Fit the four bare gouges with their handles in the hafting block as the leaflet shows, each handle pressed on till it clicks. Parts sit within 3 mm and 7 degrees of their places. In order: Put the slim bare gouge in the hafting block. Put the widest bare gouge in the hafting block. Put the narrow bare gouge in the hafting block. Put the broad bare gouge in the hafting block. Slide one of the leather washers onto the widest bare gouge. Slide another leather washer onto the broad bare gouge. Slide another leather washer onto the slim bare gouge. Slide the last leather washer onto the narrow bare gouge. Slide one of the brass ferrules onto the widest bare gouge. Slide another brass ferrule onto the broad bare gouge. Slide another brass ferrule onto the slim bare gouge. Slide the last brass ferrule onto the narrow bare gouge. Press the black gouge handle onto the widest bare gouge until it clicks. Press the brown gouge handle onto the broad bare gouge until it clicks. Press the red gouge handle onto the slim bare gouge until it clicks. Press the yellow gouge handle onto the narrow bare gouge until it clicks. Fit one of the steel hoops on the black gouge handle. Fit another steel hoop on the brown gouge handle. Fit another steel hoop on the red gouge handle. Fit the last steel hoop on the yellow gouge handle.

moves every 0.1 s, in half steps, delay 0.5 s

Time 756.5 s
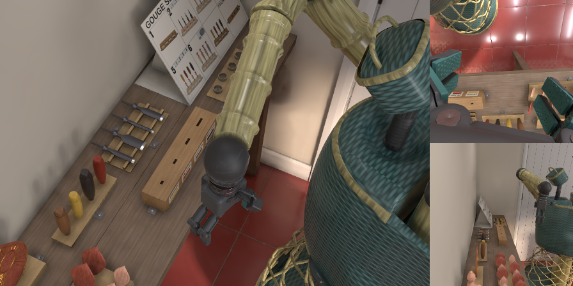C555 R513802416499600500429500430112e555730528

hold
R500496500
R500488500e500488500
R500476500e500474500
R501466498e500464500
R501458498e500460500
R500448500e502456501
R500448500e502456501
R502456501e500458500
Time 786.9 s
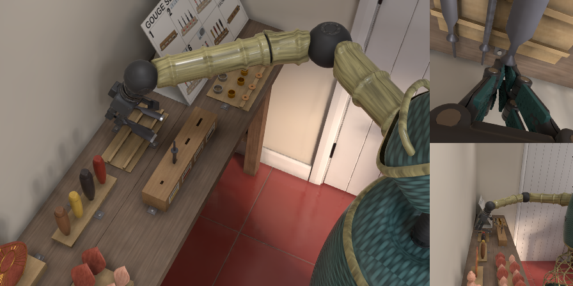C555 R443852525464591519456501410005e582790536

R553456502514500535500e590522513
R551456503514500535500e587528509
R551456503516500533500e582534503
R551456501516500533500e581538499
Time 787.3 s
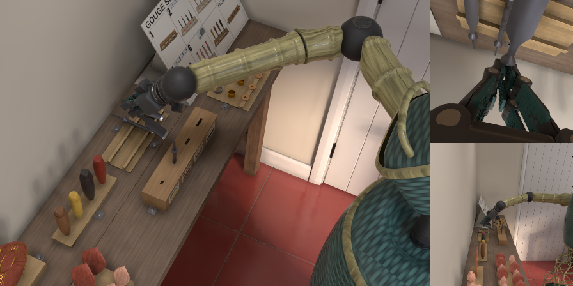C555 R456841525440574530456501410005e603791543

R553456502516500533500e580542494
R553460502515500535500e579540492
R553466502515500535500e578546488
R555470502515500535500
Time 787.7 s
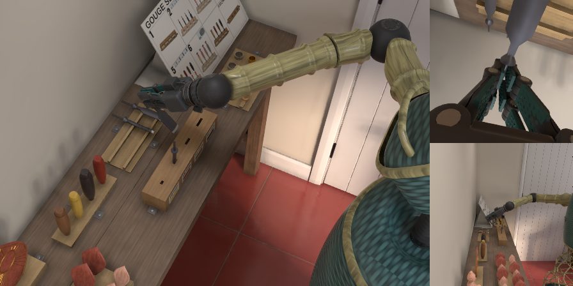C555 R468831526423552537457500410005e623796546

R557478503515502535500
R560488501517502536500
R560498499517500536500
R554510498515500531500e563562465
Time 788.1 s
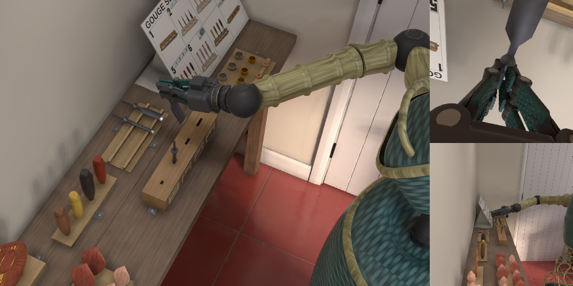C555 R479823526414530541457500410005e640803545

R546520498510500523500
R532526498508500517500
R517528498505502512500
R508528500502502507500
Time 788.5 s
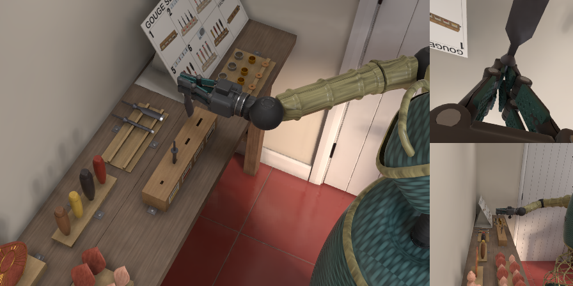C555 R493818526410499543457500410005e657814541

R502526501
R500516500
hold
hold
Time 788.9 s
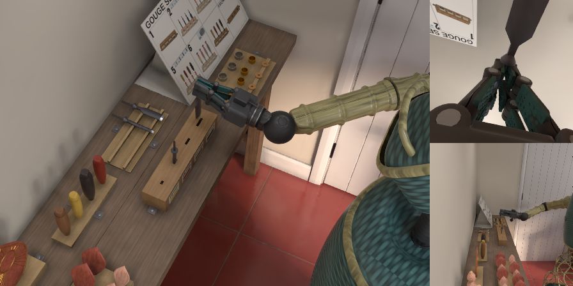C555 R502822525411481542458500409005e668824534

hold
R501500498
R499502498
R498504499
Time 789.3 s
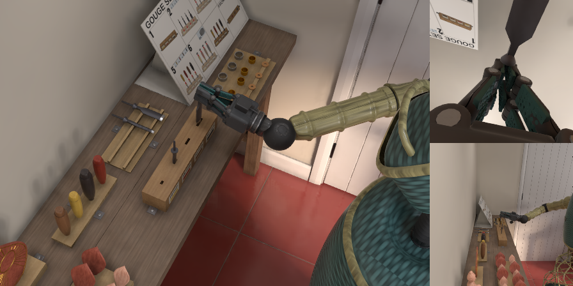C555 R503826525412479542457500410005e669827533

R498508499
R500510500
R501510498e502512494
R501510498
R500510500
R498508499
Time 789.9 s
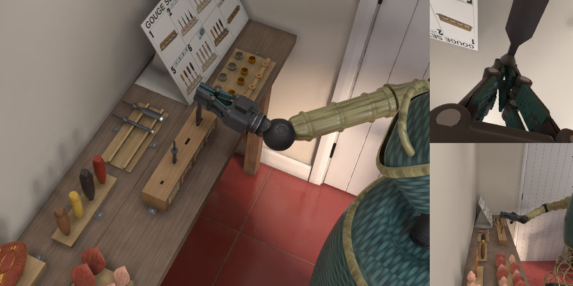C555 R503827525412479542457500410005e669827533

R499508498
R501508498
R500510500
R498510499
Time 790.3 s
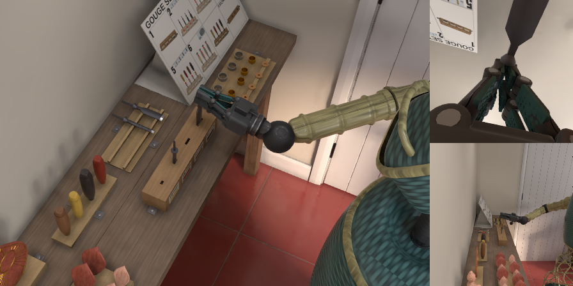C555 R503829525412479542457500410005e670829532

R498510499
R500510500
R501510498
R499510498
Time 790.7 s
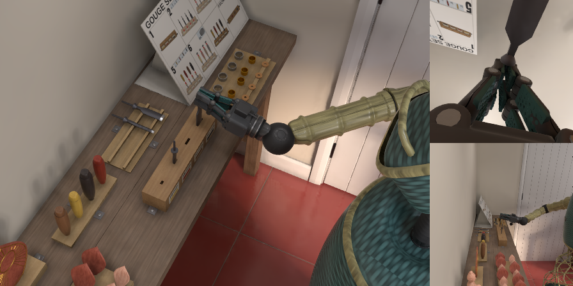C555 R503831525412479542457500410005e670830531

R498510499
R500510500
R501510498
R499508498
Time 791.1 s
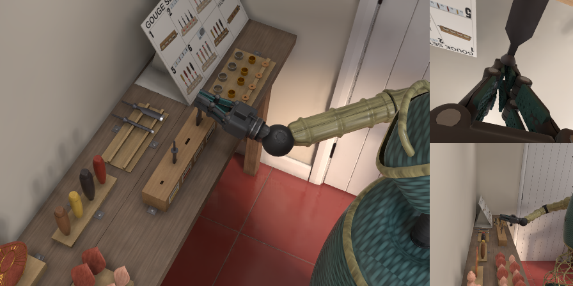C555 R503834525412480542457500410005e669831531

R498508499
R498510499
R500510500e502510494
R500508500e502510494
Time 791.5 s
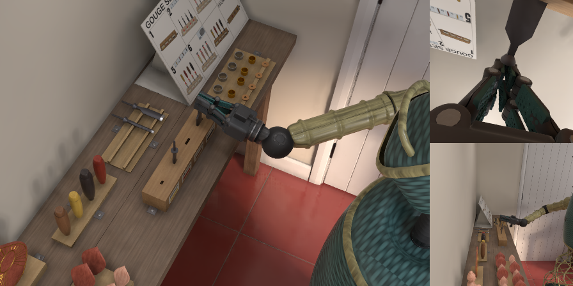C555 R503836525412480542457500410005e669831531

R498508499e499508496
R499510498
R500500500
hold
